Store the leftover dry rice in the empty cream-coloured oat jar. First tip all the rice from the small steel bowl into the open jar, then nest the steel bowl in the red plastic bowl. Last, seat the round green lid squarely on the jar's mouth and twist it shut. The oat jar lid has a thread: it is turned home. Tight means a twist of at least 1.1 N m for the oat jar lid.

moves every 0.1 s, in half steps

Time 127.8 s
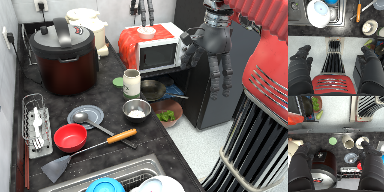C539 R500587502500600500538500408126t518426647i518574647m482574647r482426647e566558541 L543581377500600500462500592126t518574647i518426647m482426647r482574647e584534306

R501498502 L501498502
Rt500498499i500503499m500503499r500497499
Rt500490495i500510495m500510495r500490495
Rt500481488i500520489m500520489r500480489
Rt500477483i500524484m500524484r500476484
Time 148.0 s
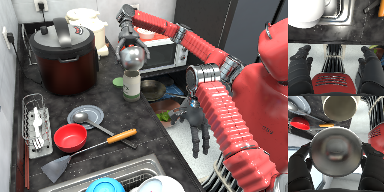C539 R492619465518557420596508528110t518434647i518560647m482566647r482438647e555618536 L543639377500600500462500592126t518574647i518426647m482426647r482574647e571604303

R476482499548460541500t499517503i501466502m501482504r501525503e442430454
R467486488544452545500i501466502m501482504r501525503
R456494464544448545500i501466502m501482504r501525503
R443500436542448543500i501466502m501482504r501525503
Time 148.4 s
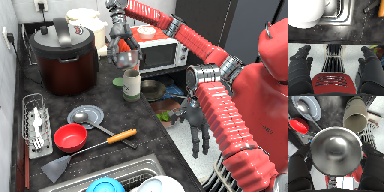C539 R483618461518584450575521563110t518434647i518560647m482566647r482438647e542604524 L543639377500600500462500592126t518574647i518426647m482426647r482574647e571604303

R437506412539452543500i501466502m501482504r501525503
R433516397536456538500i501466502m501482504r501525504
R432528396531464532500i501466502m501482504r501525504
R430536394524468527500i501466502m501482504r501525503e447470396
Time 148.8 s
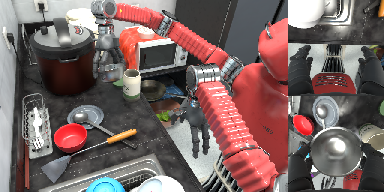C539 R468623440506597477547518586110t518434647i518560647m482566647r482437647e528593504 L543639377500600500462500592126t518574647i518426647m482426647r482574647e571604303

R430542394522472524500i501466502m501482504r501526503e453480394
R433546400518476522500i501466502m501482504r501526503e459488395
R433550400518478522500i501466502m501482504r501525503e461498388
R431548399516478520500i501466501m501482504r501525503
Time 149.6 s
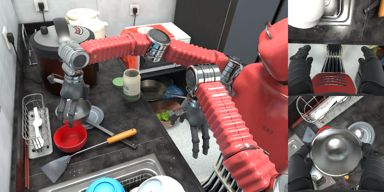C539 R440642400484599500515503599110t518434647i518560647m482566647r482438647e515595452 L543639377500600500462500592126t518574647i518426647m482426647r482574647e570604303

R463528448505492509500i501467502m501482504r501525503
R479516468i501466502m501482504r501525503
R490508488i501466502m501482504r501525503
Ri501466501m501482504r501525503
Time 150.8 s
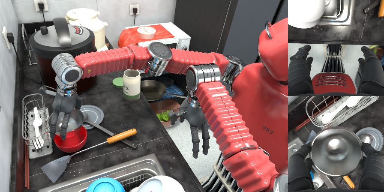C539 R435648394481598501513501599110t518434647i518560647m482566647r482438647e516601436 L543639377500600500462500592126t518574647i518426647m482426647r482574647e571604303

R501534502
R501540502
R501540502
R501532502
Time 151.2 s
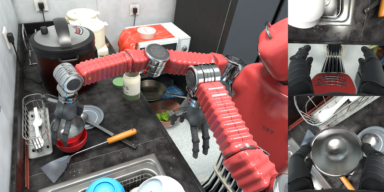C539 R435656394481598501513502599110t518434647i518560647m482566647r482438647e514605439 L543639377500600500462500592126t518574647i518426647m482426647r482574647e571604303

R503524500
R503518500
R501512502t499516503i501470502m500484504r501523503
Rt500507501i500486502m500493502r500510502
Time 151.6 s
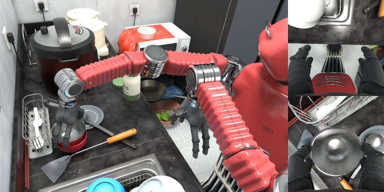C539 R435661394481598501513502599111t518434647i518560647m482566647r482438647e513607441 L543639377500600500462500592126t518574647i518426647m482426647r482574647e571604303

Rt500499500i500500501m500500501r500500501
R503496500
Ri500499501m500500501r500501501
Rt500501501i500498501r500502501
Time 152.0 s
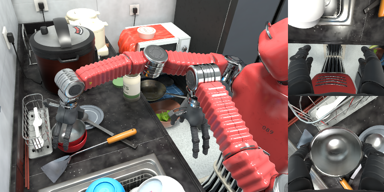C539 R435661394481598501513502599117t519431647i518564647m482571647r482433647e513607441 L543639377500600500462500592126t518574647i518426647m482426647r482574647e571604303

Rt500500501i500499501m500499501r500501501
Rt500496500i500504501m500503500r500497501
Rt499492498i500512499m500508497r500492500
Rt499490496i500515497m500511495r500489498
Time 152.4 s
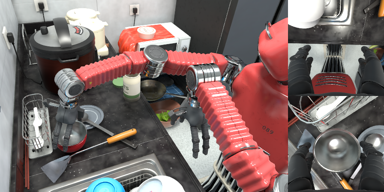C539 R435661394481598501513502599126t518425646i518573646m482576646r482426647e513607441 L543639377500600500462500592126t518574647i518426647m482426647r482574647e571604303

Rt500495497i500509497m500507496r500493497
Rt500499499i500502499m500502499r500498498
Rm500498501
Ri500499500m500497502
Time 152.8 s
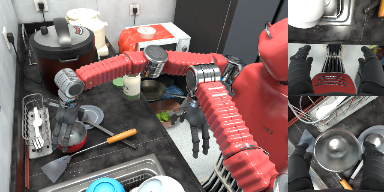C539 R435661394481598501513502599126t518422644i518578645m482580644r482423644e513607441 L543639377500600500462500592126t518574647i518426647m482426647r482574647e571604303

hold
R503490500
R504482502
R508466507
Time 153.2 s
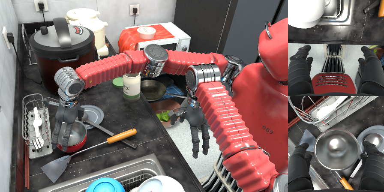C539 R435658394481598501513502599126t518422644i518578645m482578645r482422644e513606441 L543639377500600500462500592126t518574647i518426647m482426647r482574647e571604303

R513450513500502497500i500499500m500498501r500499500
R518438529500504497500t500504502i500496502m500494502r500503502
R525434547499508498500t500507503i500493502m500491502r500506503
R531436573499514498500t500510502i500490502m500489501r500510502
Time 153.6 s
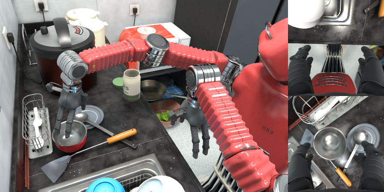C539 R439646402482598501517502598126t518427646i518572646m482570647r482426646e514599449 L543639376500600500462500592126t518574647i518426647m482426647r482574647e571604303

R536440589499518496500t500510501i500489501m500489500r500511501 Lt500499500i500501500m500501500r500499500
R538446598498520494500i500489500m500490500r500511500e516464603 L499498506502496499500t500496500i500504500m500504500r500496500e498494501
R537448604498520494500t500506500i500490500m500496500r500510500e522468601 L494500515506492498500t500493500i500507500m500507500r500492500e498490501
R538454608498520494500t500507500i500497500m500496500r500504500e526478600 L484502531515484496500t500490500i500509500m500509500r500490500e497488505
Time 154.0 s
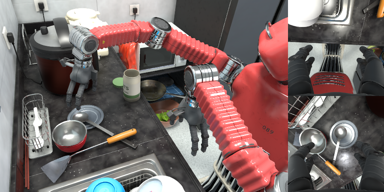C539 R446636420485599502530503595107t518436647i518560647m482560647r482439647e517591471 L542640378501600502459498591123t518570647i518431647m482431647r482569647e571603303

R541462611498522494500t500507500i500497500m500496500r500504500e529486597 L475504546522474492500t500494501i500502501m500502501r500498501e498500510
R539474612498524494500t500498500i500496500m500496500r500504500 L468508559528466490500t500491502i500516503m500516503r500485503
R539482615498524494500i500501500m500500499r500499500 L463510569532460489500t500503500i500501500m500501500r500499500
R542492615498524494500t500500499i500499500m500499500r500501500 L459510574536456487500t500501499i500501499m500501499r500499499
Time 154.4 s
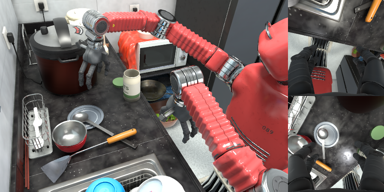C539 R455631447489599502547503588104t518438647i518557647m482557646r482442647e524590492 L535642392505597525436484575107t518563648i518440648m482440648r482559648e568606307

R543496617498526494500t500503500i500499500m500498500r500502500 L458510575538454487500t500500499i500497498m500497498r500503498
R541496618498526494500t500510501i500486501m500486501r500514501 L459510577537456488500i500502500m500502500r500498500
R540496617498524494500t500503500i500500499m500500501r500501500 L461510575537456488500t500482501i500526501m500526501r500474501
R542500613498524494500i500503499m500503499 L462512574537456488500t500499499i500500499m500500499r500500499
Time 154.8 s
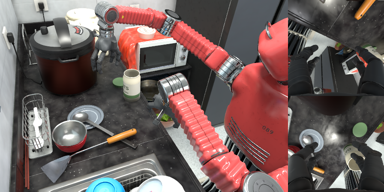C539 R464631472493600501563503578091t518445647i518552647m482552648r482448647e533595511 L525644409502586551414475544086t518553648i518451649m482451649r482549649e565615311

R542506613498524494500m500507499e544528565 L461512575537456488500
R538518605499524493500e544532557 L460512578537456488500
R533536592498524494500e540538550 L463512579537456488500e492554519
R526558574499524496500 L462512574537456488500t500501500e493560523
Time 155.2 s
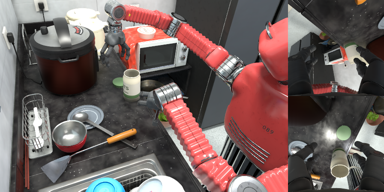C539 R471637493497600500576502565097t518444647i518556646m482556646r482444647e542602524 L516647426489570571403478508105t518560646i518440646m482440646r482560646e563625315

R521576561499524496500 L462512577537454488500e493556529
R518586545499518496500 L462510580537454488500e494546531
R512590531499514496500 L463514579537456488500
R507578518499508498500 L465512572535458490500
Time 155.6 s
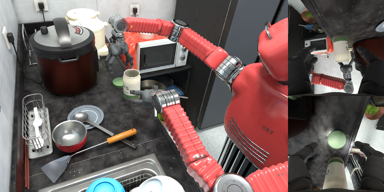C539 R474656501500600500583500555097t518444647i518556646m482556646r482444647e548612531 L507650442471552580405490472105t518561646i518439646m482439646r482560646e561635322

R505568509500504500500 L469510564531462491500
R504548505 L479504548523472494500
R501530502 L488502533516482497500
R502512499500500500500 L495500517507490499500
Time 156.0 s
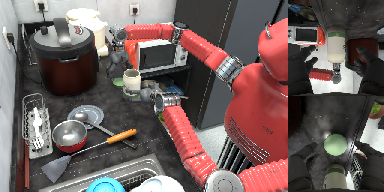C539 R474665502500600500584500554097t518444647i518556646m482556646r482444647e550616533 L503651452459541581411500455105t518561646i518439646m482439646r482560646e560642330

L498498507503496500500
R503498500
hold
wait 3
L503496500
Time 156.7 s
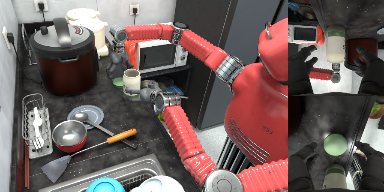C539 R474666502500600500584500554097t518444647i518556646m482556646r482444647e550616533 L502651452458541581411500454105t518561646i518439646m482439646r482560646e560643331

L503494500
L503494500
L503496500
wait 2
R500504500
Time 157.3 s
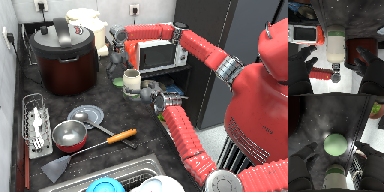C539 R474666502500600500584500554097t518444647i518556646m482556646r482444647e550616533 L502651452458541581411500454105t518561646i518439646m482439646r482560646e560643331

R502514499
R502524499
R500530497
R500532500
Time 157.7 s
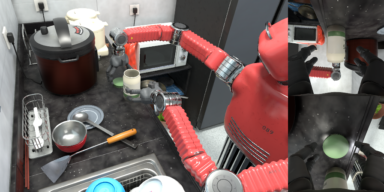C539 R474671501500600500584500554097t518444647i518556646m482556646r482444647e550617533 L502651452458541581411500454105t518561646i518439646m482439646r482560646e560643331

R500528500
R503518500
R503510500
hold
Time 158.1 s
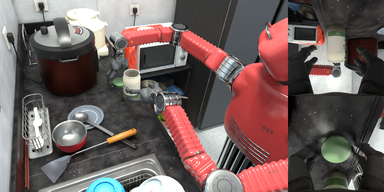C539 R474675501500600500584500554097t518444647i518556646m482556646r482444647e550618533 L503651452458541581411500454105t518561646i518439646m482439646r482560646e560643331

hold
hold
R503502500500502503500t500503500i500498500m500496501r500501500
Rt500507500i500494500m500493501r500504500
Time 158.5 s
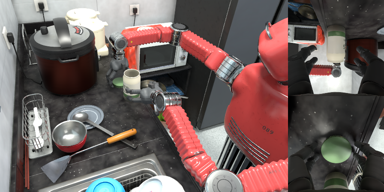C539 R474675501500600500584500554094t518445647i518555646m482557646r482444647e550617533 L503651452458541581411500454105t518561646i518439646m482439646r482560646e560643331

Rt500510500i500491500m500490501r500508500
Rt500510500i500489500m500486501r500510500
Ri500494500r500511500
R500502500t500504500i500494500m500486501r500504500
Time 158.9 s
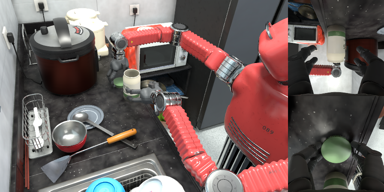C539 R474675501501600500584499554074t518456647i518546646m482553646r482456647e550618533 L503651452458541581411500454105t518561646i518439646m482439646r482560646e560643331

Rt500503500i500495501m500487501r500504500
Rt500496500i500493500m500496501r500505500
Rt500504500i500483499m500489500r500516499
R501502502500500500500t500513499i500473496m500478498r500526496
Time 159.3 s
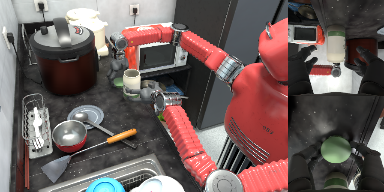C539 R474675501500600500584500554070t518456647i518542647m482545647r482457647e550618533 L503651452458541581411500454105t518561646i518439646m482439646r482560646e560643331

R501500502t500515499i500472495m500475497r500529495
R501494502
R501482502r500529494
R500458500
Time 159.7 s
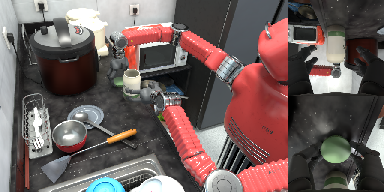C539 R474674501500600500584500554068t518457647i518541647m482543647r482457647e550618533 L502651452458541581411500454105t518561646i518439646m482439646r482560646e560643331

R502434499
R502412499
R501394502e491468489
R501388502
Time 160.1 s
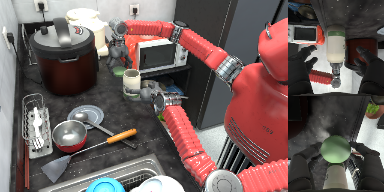C539 R474654502500600500584500554068t518457647i518541647m482543647r482457647e549614532 L502651452458541581411500454105t518561646i518439646m482439646r482560646e560643331

R503384500
R502398499
R500412500
R501436502
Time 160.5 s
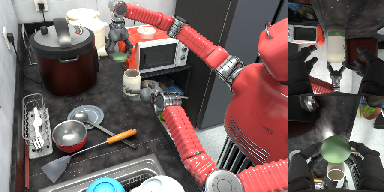C539 R474634501500600500584500554068t518457647i518541647m482543647r482457647e546606528 L502651452458541581411500454105t518561646i518439646m482439646r482560646e560643331

R503458500
R503480500
hold
hold
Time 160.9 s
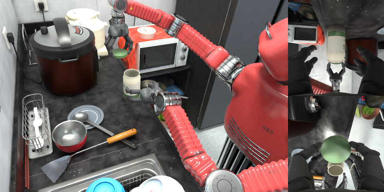C539 R474630501500600500584500554068t518457647i518541647m482543647r482457647e545604527 L502651452458541581411500454105t518561646i518439646m482439646r482560646e560643331

R505498496500494500500 L500498503
R507500489500484500500 L499500506501500502500
R512502480500472500500 L499502511504500502500
R519502472500458500500e507500505 L494504515504500502500
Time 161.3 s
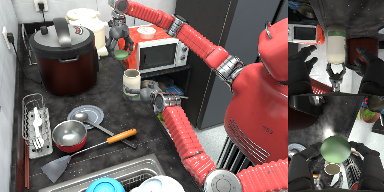C539 R476631498500600500575500566068t518457647i518541647m482543647r482457647e545605527 L502651453458539582411500454105t518561646i518439646m482439646r482560646e560644332

R524504463500446500500e507500505 L492504519504500502500
R526504459500438500500e503504503 L492504522505500503500
R528506455500432500500e503504503 L489506522505500503500
R528506455500432500500 L490506523505500503500
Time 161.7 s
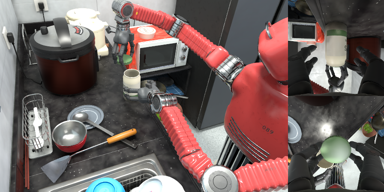C539 R481633489500600501537499593068t518457647i518541647m482543647r482457647e546605528 L499653458457535583411500454105t518561646i518439646m482439646r482560646e560646336

R529504453500432500500 L492506522505498503500
R529506453499432498500 L492506522505498503500
R528506455499432498500 L492504519505500503500
R528504455500434500500 L493504516505500503500
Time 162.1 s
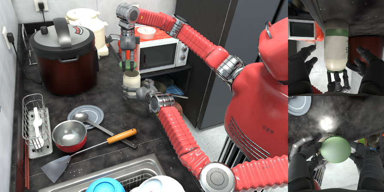C539 R487634479500600501487499599068t518457647i518541647m482543647r482457647e546605528 L497654462456531584411500454105t518561646i518439646m482439646r482560646e561648340

R526504459500440500500 L494502512504500502500
R521502468498452501500 L498500507
R514500479497466500500e502492499 L500500503
R512500486499478498500
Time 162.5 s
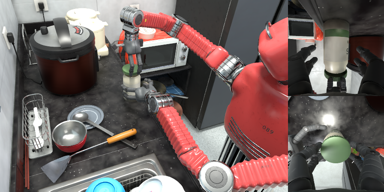C539 R491636473500600500456500590068t518457647i518541647m482543647r482457647e545605527 L496655464456530585411500454105t518561646i518439646m482439646r482560646e561650342

R507498492500490500500
hold
L501496502
R501496502
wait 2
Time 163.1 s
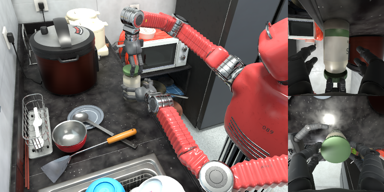C539 R491636472500600500454499589068t518457647i518541647m482543647r482457647e545604527 L496655464456530585411500454105t518561646i518439646m482439646r482560646e561650342

R501498502 L499498506501500502500e498496501
R501502502 L496500511
R501506502 L491502520504500502500
R503508500 L489502527504500502500
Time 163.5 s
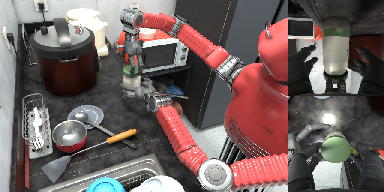C539 R491637472500600500454500589068t518457647i518541647m482543647r482457647e545605527 L495655466455528585411500454105t518561646i518439646m482439646r482560646e560649344

R503510500 L487504531505500503500
R501512502 L485504530t500497500i500502500m500502500r500498500
R501512502 L489504522504500502500t500493500i500506500m500506500r500494500
R503510500 L494500515t500490500i500509500m500509500r500491500
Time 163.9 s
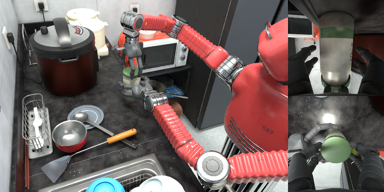C539 R491639472499600500454499589068t518457647i518541647m482543647r482457647e546606528 L492656472455525586411500454100t518558646i518442646m482442646r482558646e560649351

R503506500 Lt500490500i500511500m500511500r500489500
R503502500 Lt500493500i500511500m500511500r500489500
L501496502t500495500i500511500m500511500r500489500
Lt500496500i500511500m500506500r500489500
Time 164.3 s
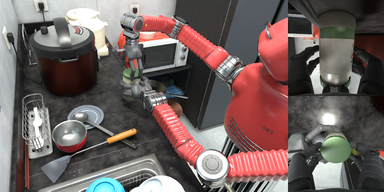C539 R491641472499600500454499589068t518457647i518541647m482543647r482458647e546607528 L492657473455524586411500454079t518548646i518453646m482452646r482547646e561649352

Lt500500501m500510500
Lt500486500i500529496m500530496r500470496
Lt500472496i500546488m500547488r500453488
Lt500468494i500549485m500550485r500448484
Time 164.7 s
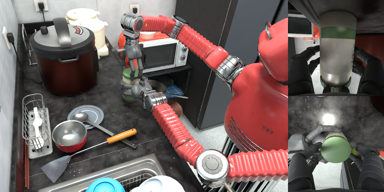C539 R491641472499600500454499589068t519457647i518541647m482543647r482457647e546607528 L492657473455524586411500454075t518547647i518456646m482456647r482546646e561649352

hold
R501498502 Lm500548485
R501498502499502498500t500516497i501467492m501472495r501534492
R501498502499514498500t500527494i501454485m501458489r501547485
R503498500500530500500t500528493i501453483m501456487r501549483
